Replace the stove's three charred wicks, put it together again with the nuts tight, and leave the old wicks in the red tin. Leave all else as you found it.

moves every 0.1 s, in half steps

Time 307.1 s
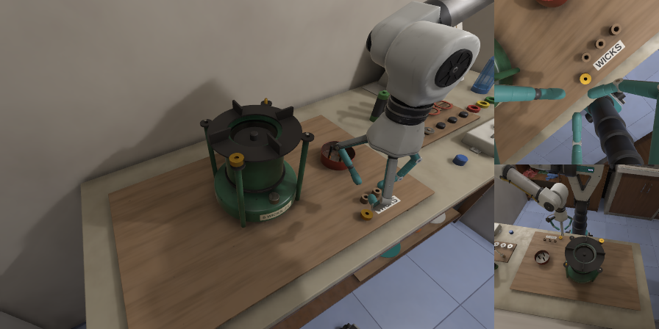C543 R565610337500600500571500430038t500475668i522512667m478513667e639497367

R532612497500484500500e513592530
R525590498500488500500e513580522
R515558499502492500500e511556513
R507528497
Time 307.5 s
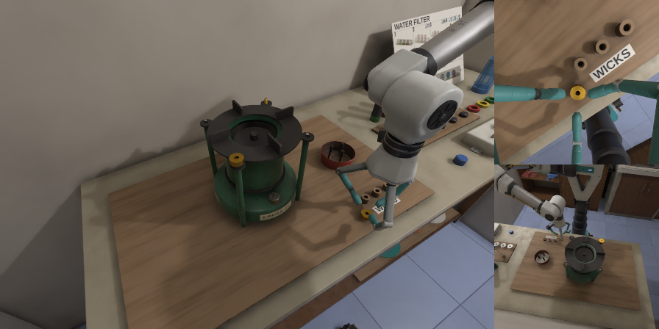C543 R570625337500600500576500435038t500475668i522512667m478513667e640511372

hold
hold
hold
R500514498
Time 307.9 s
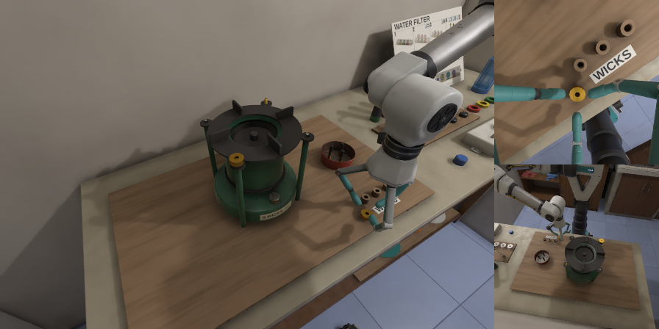C543 R570625337500600500576500435038t500475668i522512667m478513667e640512372

R502528499
R502540499
R502540500
R500528498
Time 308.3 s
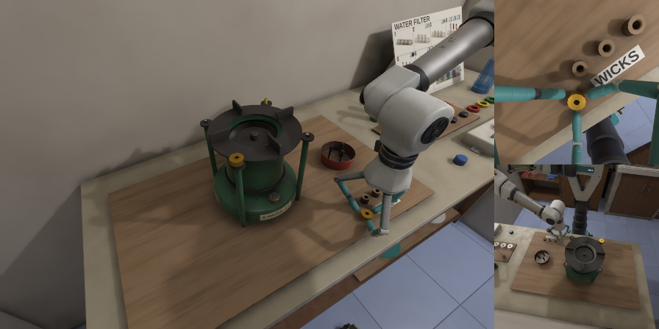C543 R570632337500600500576500435038t500475668i522512667m478513667e639516373

hold
hold
hold
Rt500505500i496498500m504497500
hold
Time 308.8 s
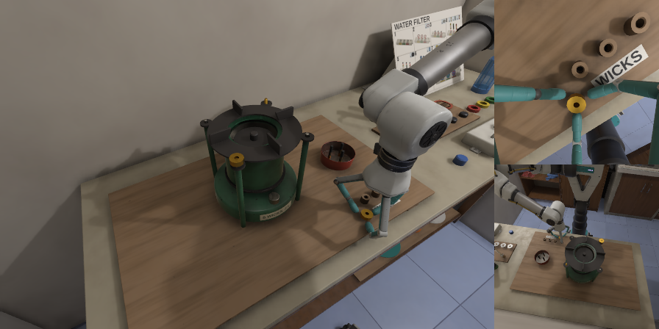C543 R570633337500600500576500435035t500476667i521512667m479512667e638517373

Rt500505500i496498500m504497500
Rt500505500i496498500m504498500
Rt500505500i496498500m504498500
Rt500500501i499500500m501500500
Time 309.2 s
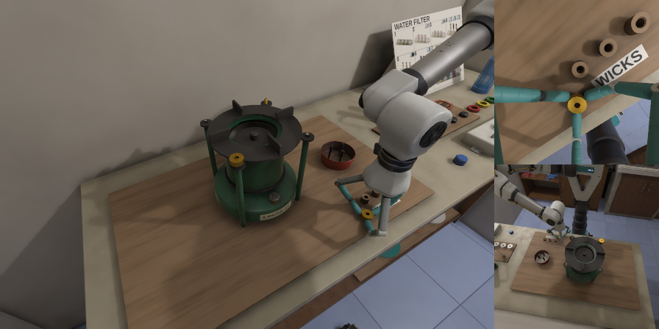C543 R570633337500600500576500435024t500483668i517510668m484510668e638517373

Rt500504498i494497497m505496497
Rt500509494i489493493m511493493
Rt500513492i485491491m515491491
Rt500511493
